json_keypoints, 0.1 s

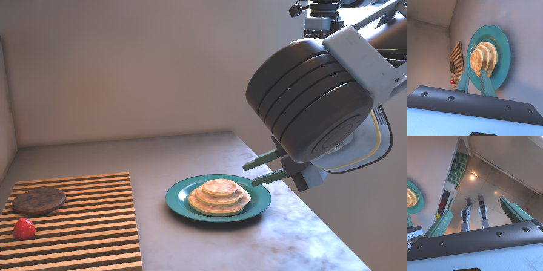R 421 -99 1026, 0 0 -100, 0 -100 0, 110. L 387 266 881, 85 16 -50, -50 -9 -86, 22. Base. Camera 14 923 1204, 57 -76 -31, -80 -60 -1
{"right": {"points": [420.7, -98.9, 1146.2, 420.7, -33.9, 1026.3, 420.7, -163.9, 1026.2]}, "left": {"points": [285.2, 246.4, 941.5, 376.5, 263.8, 862.7, 397.5, 267.8, 899.3]}, "base": [0.0, 0.0, 0.000]}

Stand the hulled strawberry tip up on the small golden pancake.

{"right": {"points": [420.6, -98.8, 1146.3, 420.7, -33.8, 1026.3, 420.7, -163.8, 1026.3]}, "left": {"points": [274.6, 255.1, 961.8, 365.0, 273.6, 881.8, 386.5, 281.8, 920.9]}, "base": [-0.1, -0.2, 0.000]}
